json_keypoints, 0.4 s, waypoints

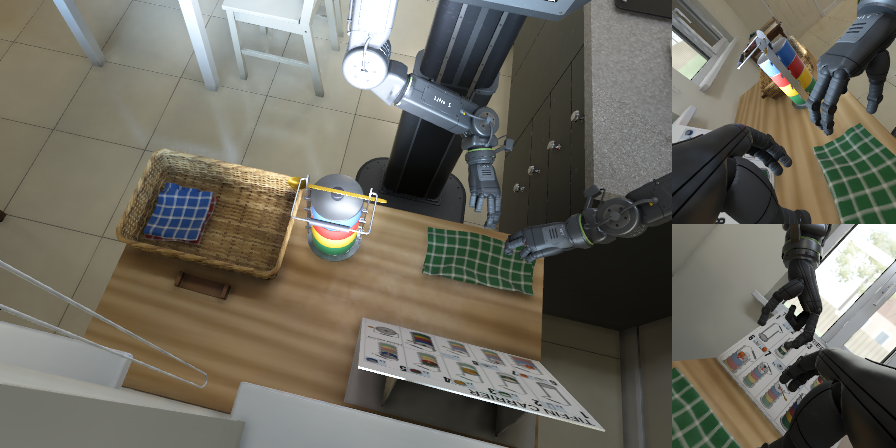R 314 109 157, 49 15 -86, 82 24 52, 64, tips 12 1 105, 20 78 105, 6 78 105, -8 33 55, -18 33 50. L 400 184 204, 0 -2 -100, -24 97 -2, 43, tips 12 -12 104, 20 -67 105, 5 -67 105, -8 -34 55, -18 -32 50. Base. Camera 839 -158 1069, -42 -6 -91, -22 97 4
{"right": {"points": [254.4, 91.1, 259.9, 279.1, 98.5, 135.4, 348.5, 118.6, 178.8], "thumb": [12.4, 1.2, 104.5], "index": [19.8, 78.2, 105.2], "middle": [5.5, 77.9, 105.2], "ring": [-8.0, 33.5, 55.2], "little": [-17.6, 32.9, 50.1]}, "left": {"points": [399.3, 186.0, 323.8, 392.5, 214.6, 203.3, 407.3, 153.6, 204.3], "thumb": [12.1, -11.8, 104.3], "index": [19.9, -67.1, 105.1], "middle": [5.3, -67.3, 105.3], "ring": [-8.2, -33.5, 55.4], "little": [-18.3, -32.2, 49.6]}, "base": [0.0, 0.0, 0.000]}

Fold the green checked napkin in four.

{"right": {"points": [202.1, 113.9, 261.4, 246.0, 127.0, 141.3, 312.0, 145.9, 203.0], "thumb": [12.4, -3.4, 104.5], "index": [19.8, 81.8, 105.2], "middle": [5.5, 81.2, 105.1], "ring": [-8.0, 33.4, 55.2], "little": [-17.5, 33.2, 50.1]}, "left": {"points": [397.6, 159.2, 356.5, 401.2, 188.3, 235.7, 392.6, 123.8, 237.4], "thumb": [12.7, -10.2, 104.4], "index": [19.9, -68.6, 105.1], "middle": [5.3, -67.7, 105.3], "little": [-18.0, -32.6, 49.1]}}
